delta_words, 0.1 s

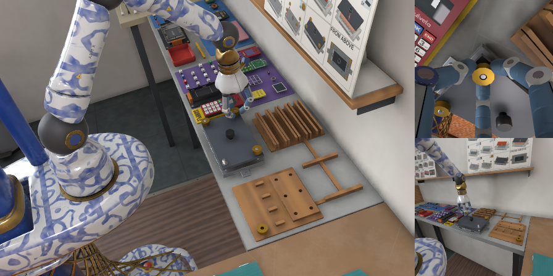R -50 791 957, -1 100 1, 49 1 -87, 19, tips 0 -18 146, 15 8 146, -16 8 146. Base. Camera 1695, -12 68 73, 99 17 0

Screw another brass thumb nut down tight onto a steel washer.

R up 1 near 1 cw 29 close 15t500511495i486496493m514492493 B500500500
